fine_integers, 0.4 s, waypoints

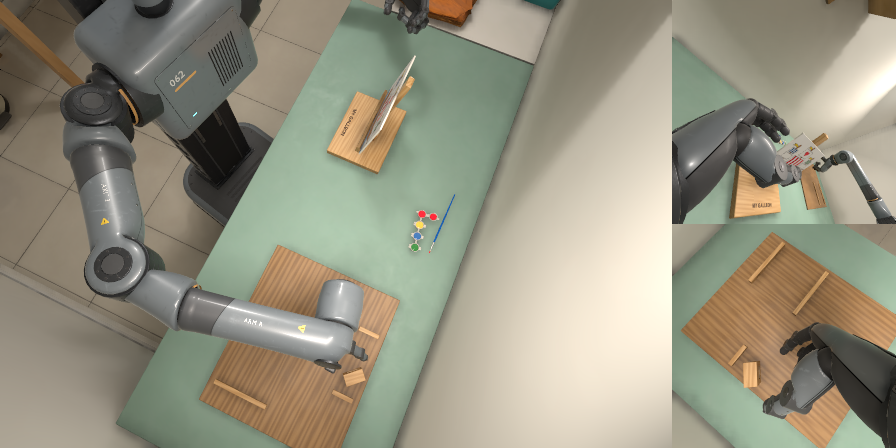R 697 -273 843, 69 -4 -73, -69 -37 -63, 48, tips 17 2 124, 28 90 125, 6 44 75, -13 41 66. L 348 396 971, 21 -97 7, -96 -20 19, 50, tips 17 -13 124, 27 -80 125, 6 -79 125, -13 -40 66. Camera 636 -241 1654, -15 21 -97, 79 61 1
69677,-27311,84325,-21466,14815,-8871,4807,1696,248,12359,2752,9024,12508,560,4385,7458,-1314,4055,6622,34838,39577,97092,13710,-9079,12607,4970,1685,-1341,12389,2653,-7972,12483,560,-7949,12505,-1309,-4001,6645

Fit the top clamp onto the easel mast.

69703,-27215,84459,-24363,13446,-10576,4550,1698,353,12357,2727,8854,12508,560,4387,7528,-1316,4054,6634,34836,39576,97097,13707,-9080,12606,4971,1669,-1358,12388,2694,-7941,12483,560,-7957,12501,-1334,-4063,6591
